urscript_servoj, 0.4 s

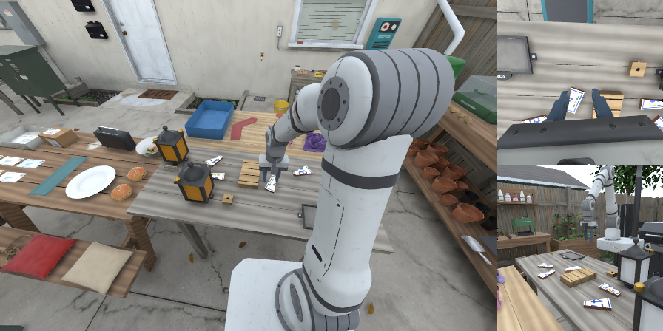R joints -13 15 122 0 43 10, 467 92 204, 0 0 -100, -4 100 0, 41. Torso joints 577. Base. Camera 4 156 760, 69 5 -72, 7 -100 0
servoj([-0.2186, 0.2603, 2.1379, 0.0064, 0.7454, 0.1734])
rq_move(160)
set_torso([0.577])
set_base([0.000, 0.000, 0.0000])

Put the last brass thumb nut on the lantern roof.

servoj([0.0138, 0.3059, 2.1707, -0.0080, 0.6676, -0.2718])
